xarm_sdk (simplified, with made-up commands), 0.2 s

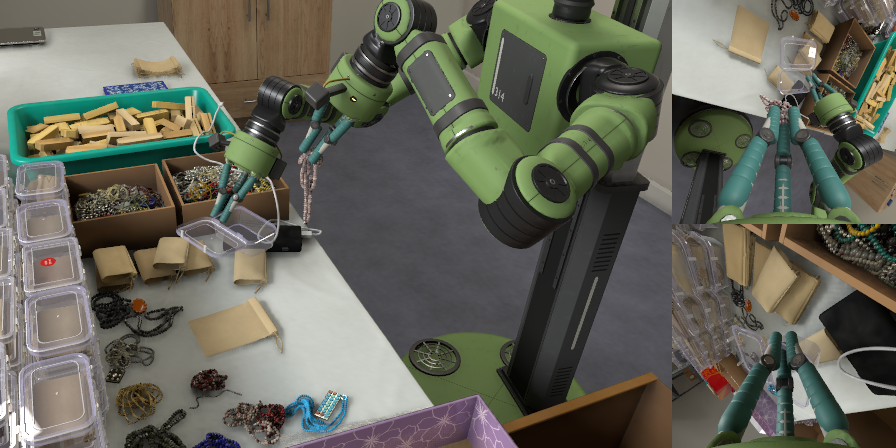R 641 -11 91, 51 35 -79, -28 -80 -53, 7. L 511 125 273, 45 -21 -87, 79 -36 50, 12. Camera 705 954 688, -23 -81 -54, -97 24 5
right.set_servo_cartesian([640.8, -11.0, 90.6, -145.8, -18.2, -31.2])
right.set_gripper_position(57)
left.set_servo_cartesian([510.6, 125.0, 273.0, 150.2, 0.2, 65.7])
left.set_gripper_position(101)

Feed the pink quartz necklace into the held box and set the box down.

right.set_servo_cartesian([640.7, -11.0, 90.7, -145.8, -18.2, -31.2])
right.set_gripper_position(4)
left.set_servo_cartesian([510.6, 125.0, 273.2, 150.1, 0.2, 65.6])
left.set_gripper_position(4)
